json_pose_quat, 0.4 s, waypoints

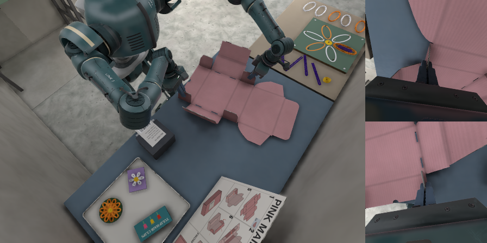R 319 -36 58, 41 4 -91, 10 -99 0, 2. L 534 222 58, -29 -4 -95, 11 -99 0, 2. Base. Camera 614 -436 782, -27 35 -90, 83 56 -4
{"right": {"position": [0.319, -0.036, 0.058], "rotation": [0.009, -0.976, -0.051, -0.212], "gripper": 0.002}, "left": {"position": [0.534, 0.222, 0.058], "rotation": [0.010, 0.987, 0.054, -0.150], "gripper": 0.002}, "base": [0.000, 0.000, 0.000]}

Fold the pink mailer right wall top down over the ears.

{"right": {"position": [0.343, -0.033, 0.068], "rotation": [-0.001, -0.998, -0.055, -0.030], "gripper": 0.000}, "left": {"position": [0.516, 0.221, 0.067], "rotation": [0.000, 0.998, 0.061, 0.004], "gripper": 0.000}, "base": [0.001, 0.000, 0.000]}
